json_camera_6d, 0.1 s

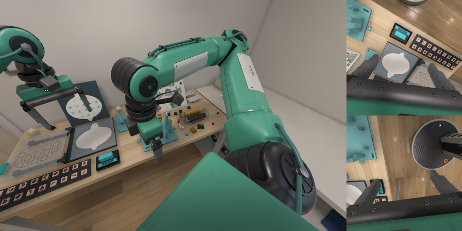R -73 85 376, -1 74 67, 53 57 -63, 110. L -348 0 408, 0 75 66, -72 45 -52, 110. Base. Camera 571, 0 -75 -66
{"right": {"position": [-0.073, 0.085, 0.376], "rotation": [0.847, -0.352, 0.399, 0.532, 0.568, -0.628], "gripper": 0.110}, "left": {"position": [-0.348, 0.000, 0.408], "rotation": [0.689, 0.478, -0.545, -0.725, 0.452, -0.520], "gripper": 0.110}, "base": [0.000, 0.000, 0.000]}

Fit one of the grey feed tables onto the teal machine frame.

{"right": {"position": [-0.073, 0.079, 0.373], "rotation": [0.847, -0.352, 0.399, 0.532, 0.568, -0.628], "gripper": 0.110}, "left": {"position": [-0.348, 0.000, 0.408], "rotation": [0.689, 0.479, -0.544, -0.725, 0.453, -0.519], "gripper": 0.110}, "base": [0.000, 0.000, 0.000]}
